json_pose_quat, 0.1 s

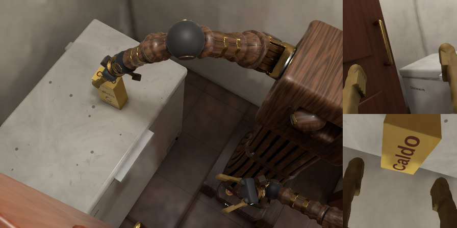R 279 -701 1088, 3 -57 -82, 100 5 0, 93. L 408 -127 988, 60 -71 37, -77 -64 0, 100. Camera 665 -163 2186, -32 -21 -93, -53 85 -1
{"right": {"position": [0.279, -0.701, 1.088], "rotation": [0.216, 0.656, 0.693, -0.208], "gripper": 0.093}, "left": {"position": [0.408, -0.127, 0.988], "rotation": [0.350, 0.509, -0.236, 0.750], "gripper": 0.100}}

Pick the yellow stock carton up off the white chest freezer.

{"right": {"position": [0.278, -0.702, 1.060], "rotation": [0.215, 0.657, 0.692, -0.207], "gripper": 0.091}}
